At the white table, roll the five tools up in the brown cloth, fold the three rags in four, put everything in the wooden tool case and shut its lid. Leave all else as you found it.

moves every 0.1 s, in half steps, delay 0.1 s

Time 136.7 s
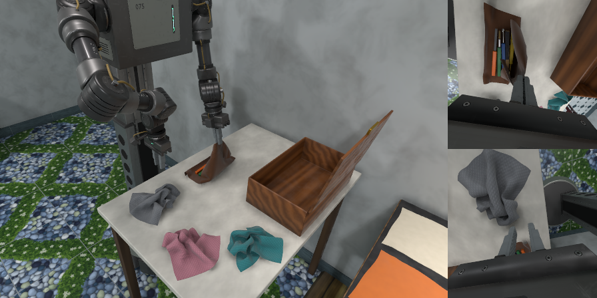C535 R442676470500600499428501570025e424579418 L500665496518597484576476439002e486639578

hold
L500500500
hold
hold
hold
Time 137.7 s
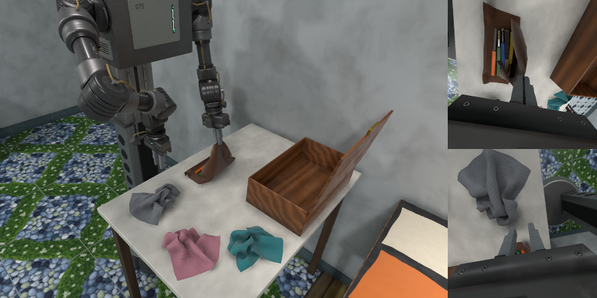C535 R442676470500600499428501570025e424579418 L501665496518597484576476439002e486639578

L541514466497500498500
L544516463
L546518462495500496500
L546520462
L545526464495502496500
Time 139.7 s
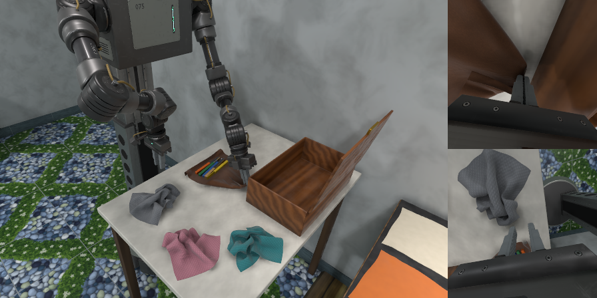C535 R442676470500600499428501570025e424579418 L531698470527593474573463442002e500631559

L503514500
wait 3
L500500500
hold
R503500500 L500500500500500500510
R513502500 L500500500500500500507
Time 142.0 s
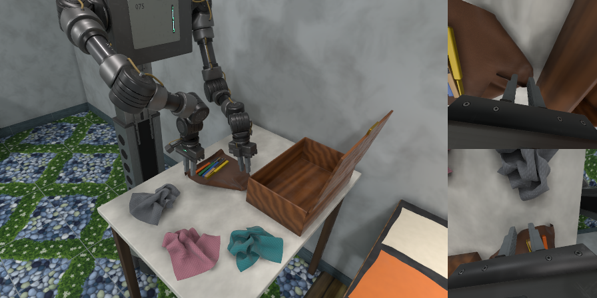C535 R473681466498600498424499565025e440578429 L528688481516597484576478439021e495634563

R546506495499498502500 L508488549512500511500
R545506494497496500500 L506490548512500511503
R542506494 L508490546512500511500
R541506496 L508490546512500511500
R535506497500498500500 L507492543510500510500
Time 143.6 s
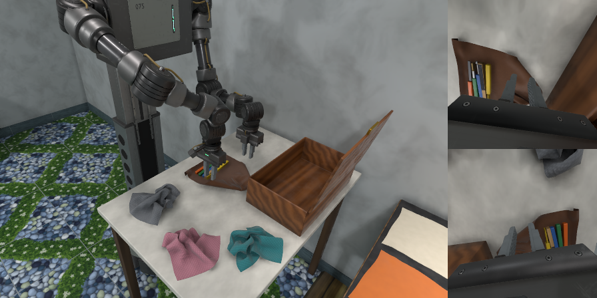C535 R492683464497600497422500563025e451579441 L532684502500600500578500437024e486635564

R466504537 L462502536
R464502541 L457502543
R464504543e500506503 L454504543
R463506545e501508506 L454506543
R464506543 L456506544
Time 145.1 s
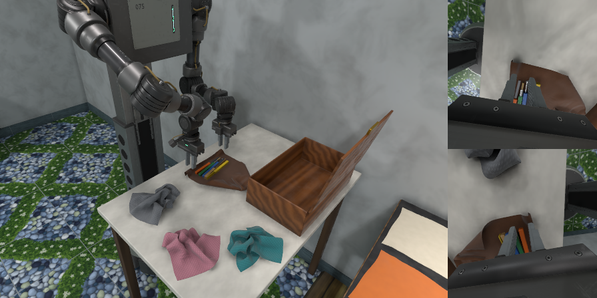C535 R469692490497600496423500564025e448592446 L504691529500600500577500436024e462640595

R483522519 L477522523500502500500
R485518516500502500500 L481518518500502500500
R492510511500502500500 L486512512
R495504506
hold
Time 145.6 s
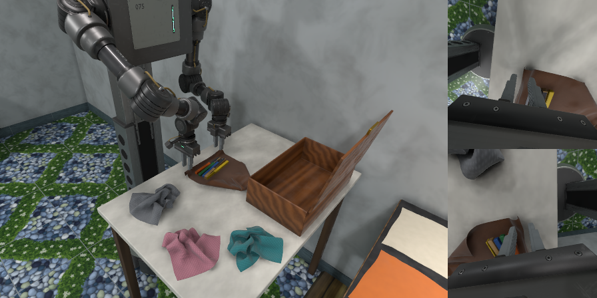C535 R466696494497600497424500565025e446595448 L499696534500600500576500435024e461640600

hold
hold
R500500500
R501500498 L503500500500500500503
R508502493 L506500495
R513504487502500501505 L510502490500502500505
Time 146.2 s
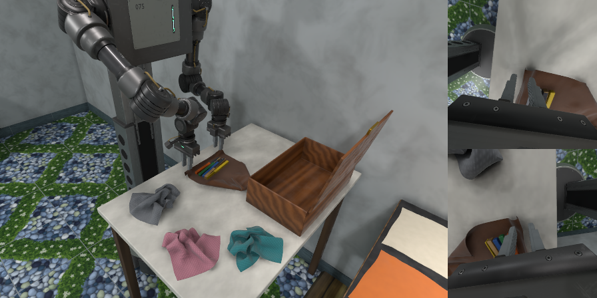C535 R466696494497600497424500565025e446595448 L499696534500600500576500435025e461640600

R514506485 L513504487
R511506488 L511508488
R506510495 L506512495
R501516498 L503516500
R499520502 L499518502498500499500
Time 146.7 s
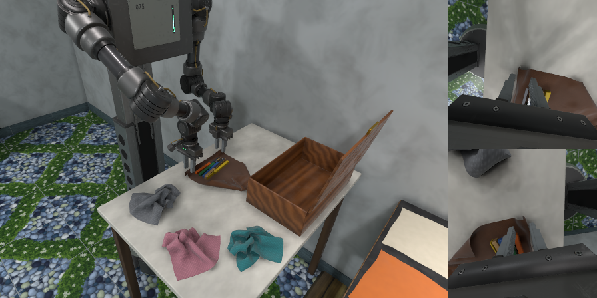C535 R468697491497600498424499565030e446595447 L502697531500600500575500434030e463640598

R500522500 L500520500
R500520500 L500520500
R498516499 L501514498
L500508500
R500502500
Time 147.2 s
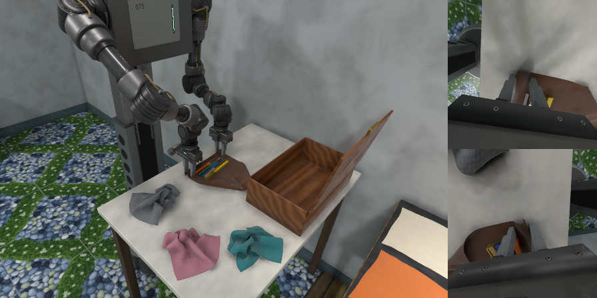C535 R468702491497600498424499565030e445598449 L502702531500600500575500434030e466640599

hold
R500500500501502498494 L498500499500500500494
Re504494498
R500500500500500500500
hold
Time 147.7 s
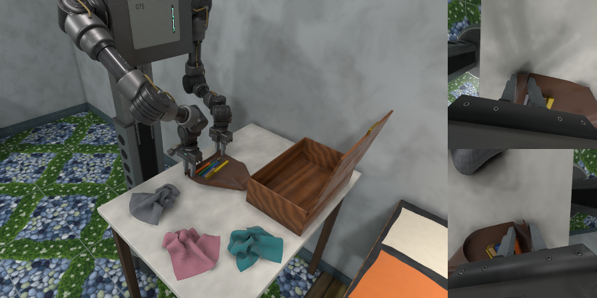C535 R468703491497600498425499566029e445598449 L502702531500600500575500434024e466640599

hold
hold
hold
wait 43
R500500500500500500492 L500500500500500500492
hold
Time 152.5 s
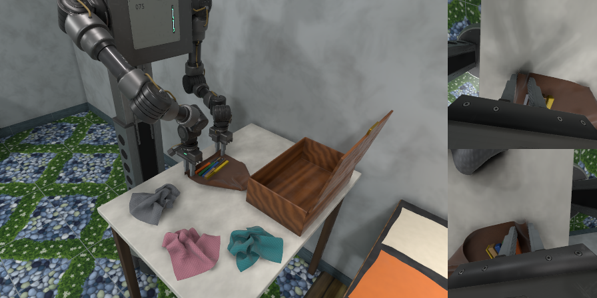C535 R468703491497600498424499565023e446597449 L502702531500600500575500434024e466640599

hold
hold
R500500500500500500494 L500500500500500500494
hold
L501500498
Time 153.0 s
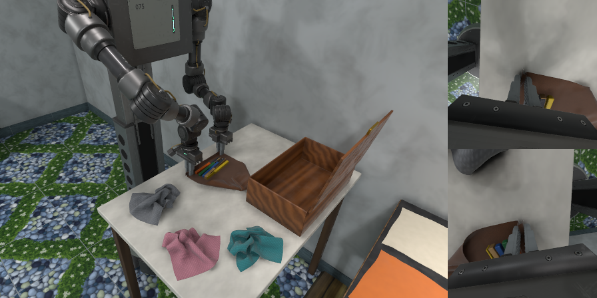C535 R468703491497600498424499565010e446597449 L502702531500600500575500434010e466640599

hold
R501500498500500500497 L500500500500500500497
hold
hold
hold
L500500500500500500495
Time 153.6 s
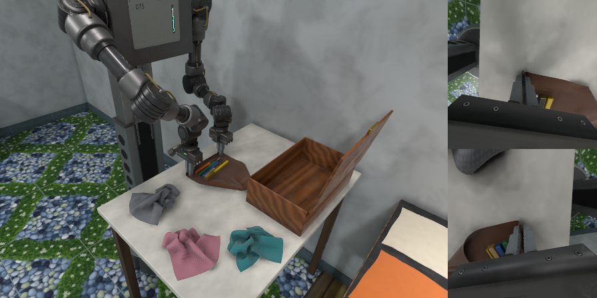C535 R469703491497600498424499565007e446597449 L502702531500600500575500434004e466640599

hold
hold
hold
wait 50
R500494500 L503496500
R501490498 L504492498
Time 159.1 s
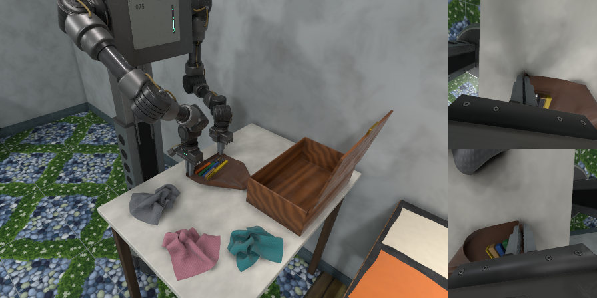C535 R468702491497600498424499565007e446597449 L502702531500600500575500434002e466640599

R502486497498500499500 L504488498
R502486497 L502486497
R502484497 L504484495
R504484498 L506484495
R505484496 L506486495
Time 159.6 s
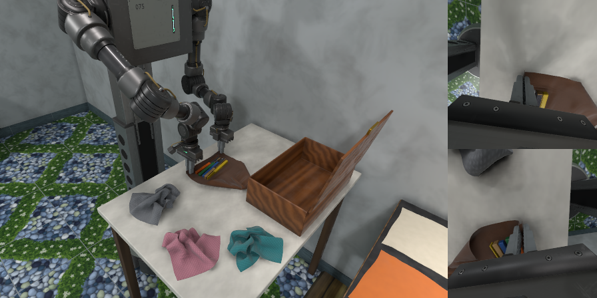C535 R469699491498600497424500565007e446595448 L503699530500600500575500434002e465640597

R506486495 L506486495
R508488493 L508486493
R508488493 L509488492
R510486490 L510488490502498501500
R510486490 L512488491
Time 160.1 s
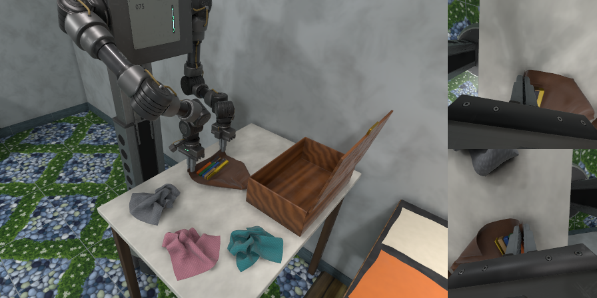C535 R471696489498600497424500565007e447593447 L505696529500600500575500434002e464640595

R512488491 L512486491
R510488490 L512488491
R510488490 L510488490
R510488490 L510488490
R510488490 L509488492
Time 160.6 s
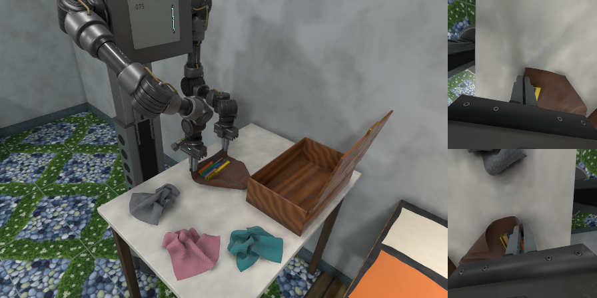C535 R474693487498600497424500565007e448590445 L508693526499600500576501435002e465640590

R510488490 L512488491
R510490490 L512488491
R510490493 L510488490
R512490491 L510490490
R512490491 L510490490
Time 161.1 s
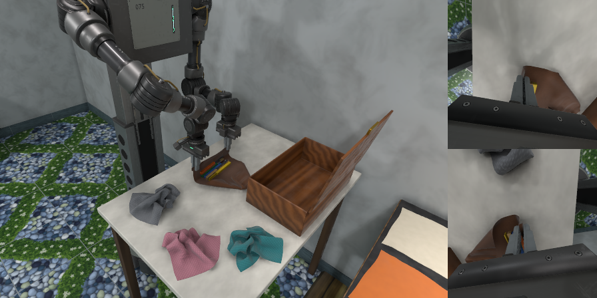C535 R476690485497600497424500565007e449588444 L510690524500600500576501435002e466640587

R513490490 L512490491
R510490490 L512490491
R510490490 L512492491
R510492490 L510492490
R510492490 L509492492
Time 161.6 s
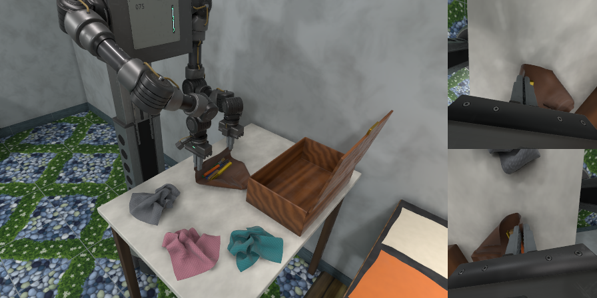C535 R479688482498600497424500565007e449586443 L513688522499600500576501435002e468640584

R508494493 L508494493
L505496496
hold
hold
L500500500
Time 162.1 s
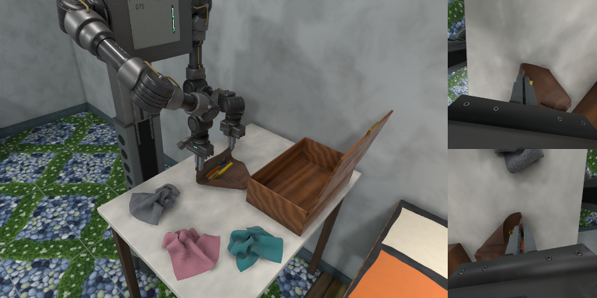C535 R480687481498600497424500565007e450585443 L514687521499600500576501435002e469640582

hold
R502500497502500501500 L502500497
R506500495503500502500 L506500495503500502500
R512502491506502505500 L509502492506500505500
R513502490508502506500 L510502490508500506500
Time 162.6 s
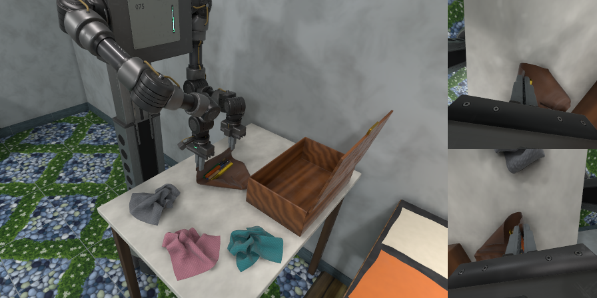C535 R481687480496600499424498565007e450585443 L515687520499600501576502435002e470640581

R514502488508500509500 L511502488507502508500
R513502490507500508500 L513502490507502508500
R513504490507500508500 L513504490507500508500
R511506488507500508500 L512506491508500506500
R511508488507500508500 L511506488507500508500
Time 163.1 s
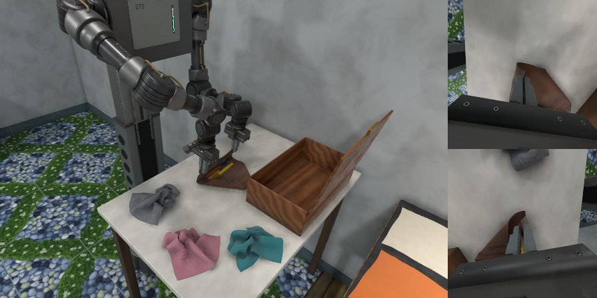C535 R484688477489599506425488565007e451585444 L518688517492599508575511435002e475639573

R510510490507500508500 L510508490507500508500
R510512490507500508500 L510510490507500508500
R509514492507500508500 L509514492508500506500
R510514493507500508500 L510512493507500508500
R509514494507500508500 L510514493507500508500
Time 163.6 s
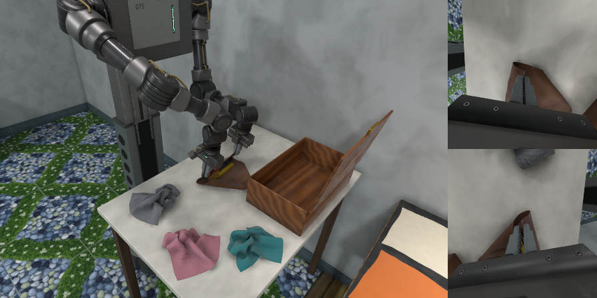C535 R487691475483598511426480564007e453586448 L520691515486598514574519436002e479638568

R508514493507500508500 L508514493507500508500
R505514494507500508500 L506514495508500506500
R505516494507500508500 L506514495507500508500
R505516496506500505500 L505514496507500508500
R503516500505500506500 L502516497505500506500
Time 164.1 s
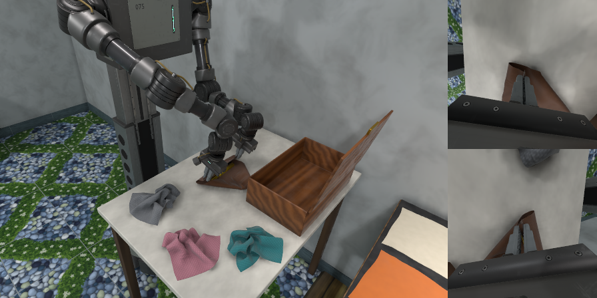C535 R488695474477596518428471563007e457589459 L523694513479596520572529437002e486635562

R501516498505500506500 L501516498506500505500
R500516500505502506500e513522565 L501516498506500505500
R501516498506502505500e508522562 L502514501505500506500
R503510500e506516548 L500510500
Re503510525 L500506500
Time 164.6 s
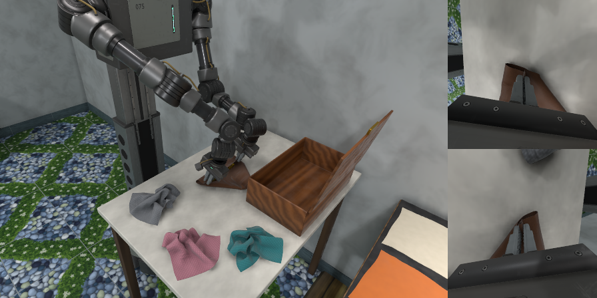C535 R489698473472593523430464562007e460593470 L523698513475594524571535439002e489634559

hold
hold
R500500500
R500500500500500500508 L500500500502500501513
R503502500499498502500e502498504 L501500498
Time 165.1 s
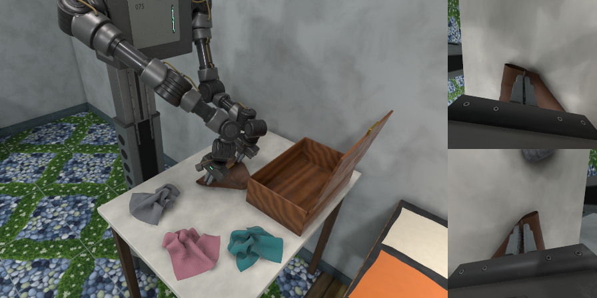C535 R489698473472593523430464562007e460595474 L523698513475594524571535439002e489633559

R504502498499498502510 L502500497502498501515
R505502496 L504502495
R504502495500500500503e501498498 L505502496500498500503
Re501492488 L506500495
R501500498 L506500495
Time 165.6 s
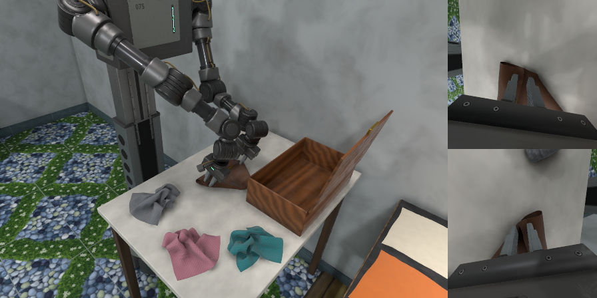C535 R490699473471593522429464561020e460595475 L524699512474593525571536440020e491633558

hold
hold
hold
R499498502500502500500e501492486
R500492503495508496500e499480459 L505496504500500497500
R506484505489516492500e491468430 L511492506498502496500
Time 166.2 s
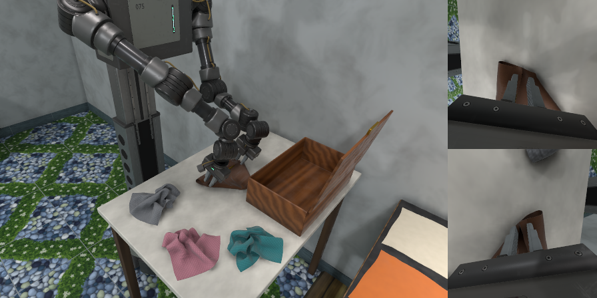C535 R490699473471593522430464561020e460593473 L524699512474593525571536440020e492632557

R514472508484522485500e482466408 L515490507496502495500
R518464509481526483500 L517490508494500495500
R520462510480528480500 L518488509494500495500
R520464513479530481500 L522486511493500492500
R520466513481530483500 L523484513493500492500
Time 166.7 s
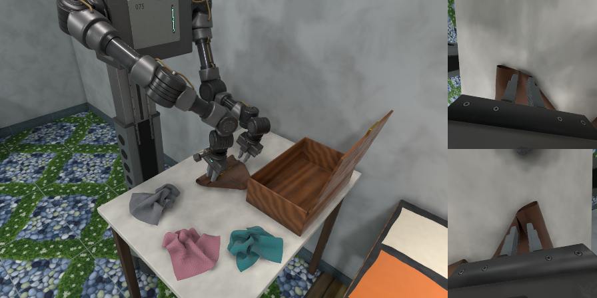C535 R493692475486598513439481577020e456586454 L528697513478595522572531438020e491633560

R520470513482532484500 L523484513493500492500
R520478510487532487500 L524484511493500492500
R519486512490532493500 L526484509493500492503
R519494512495532496500 L527484511492500491500
R519500512497534498500 L526484512492500491500
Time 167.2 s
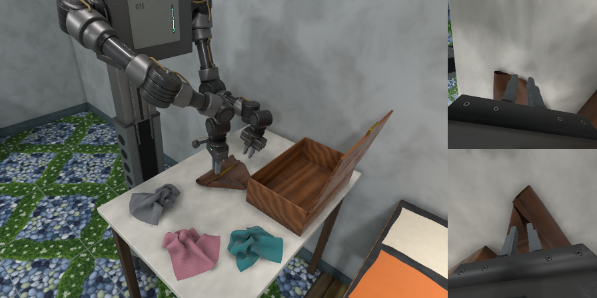C535 R498686477499600501461499592020e455584449 L534693516484597516574523437020e490635564

R521504509498536499500 L525484514493500492500
R522506511500538500500 L525484514493500492500
R523506510500540500500 L526484512493500492500
R523506510500542500500 L524484511493500492500
R523508510500542500500 L523484510492500494500
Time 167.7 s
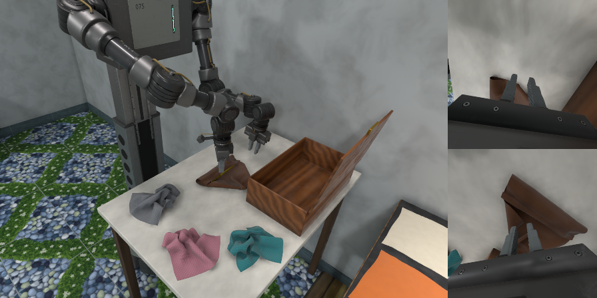C535 R503687480500600500491500600020e457587455 L540689519491599510575513435023e490636567

R524508511500542500500 L522486511492502494500
R523508510500540500500 L520488510493502492500
R521508509500538500500 L520488510495500494500
R522508507501538498500 L518488509495500494500
R521508506501536498500 L517490508496500495503
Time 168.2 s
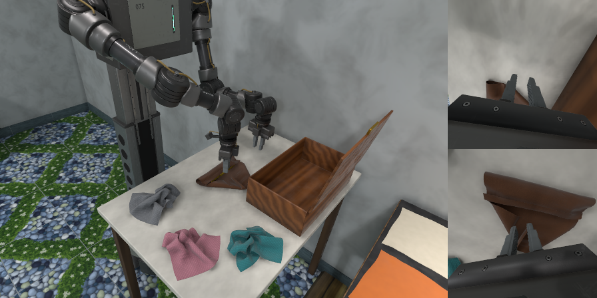C535 R509689482500600500526500596020e459590464 L546685522497600504575505434023e489636569

R520508507500532500500 L514492505496500495500
R515506507500530500500 L512492504495500496500
R515504507500526500500
R512504504500520500500
R508502503500512500500
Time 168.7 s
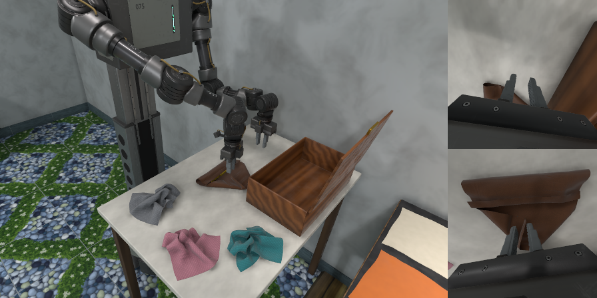C535 R513690484500600501552500586020e462591472 L549683523500600500575500434026e489637570

hold
hold
hold
R500500500
hold
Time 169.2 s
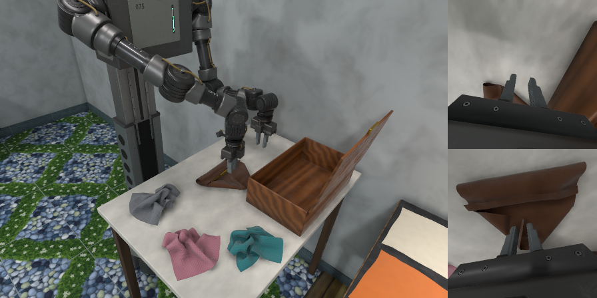C535 R514691484500600501556500583020e462591475 L549683523500600500575500434026e489637570

R500504500499508494500
R501510498500518490500
R502514497501528486500e477518455
R504514495501530486500
R502516497501532483500
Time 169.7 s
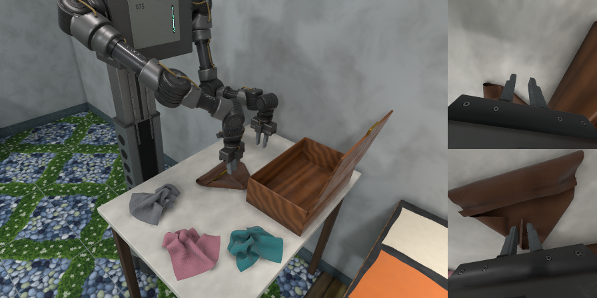C535 R515693484507600500566496575020e459593470 L549683523500600500575500434026e489637570

R502516497501530483500
R501518498500524487500
R501518498500516493500
R502524501501508496500
R501526498
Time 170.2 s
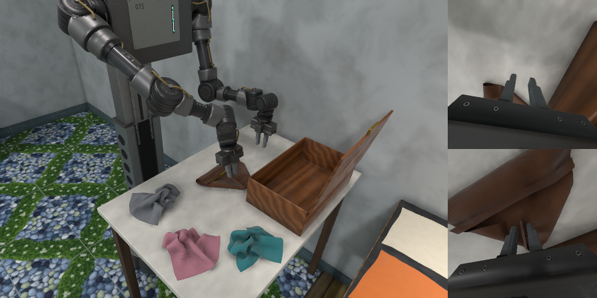C535 R515697483517599498579488560020e453599464 L549683523500600500575500434026e489637570

R502524501
R500520500
R500512500
hold
R500500500
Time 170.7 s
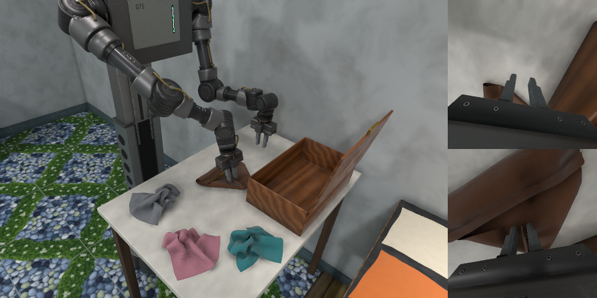C535 R516702483517598498579487560020e453601467 L549683523500600500575500434026e489637570

R500500500500500500480
hold
hold
hold
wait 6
R498484496498494499500
